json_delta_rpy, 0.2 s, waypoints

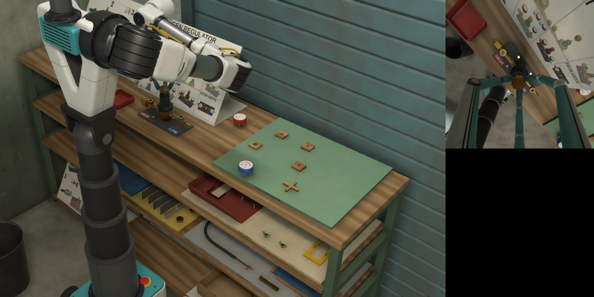R 427 134 988, 0 0 -100, 35 -94 0, 30, tips 0 -24 200, 17 9 200, -18 10 199. Base. Camera -761 -1120 1971, 62 52 -59, 64 -77 1

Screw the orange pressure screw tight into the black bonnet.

{"arm": {"position": {"x": 0.2, "y": 0.2, "z": -0.8}, "rotation": {"roll": 0.1, "pitch": 0.1, "yaw": 3.0}, "grip": 0.18, "thumb": {"thumb_x": 0.0, "thumb_y": -0.5, "thumb_z": -0.2}, "index": {"index_x": 0.6, "index_y": 0.6, "index_z": -0.3}, "middle": {"middle_x": -1.0, "middle_y": 1.0, "middle_z": 0.0}}}
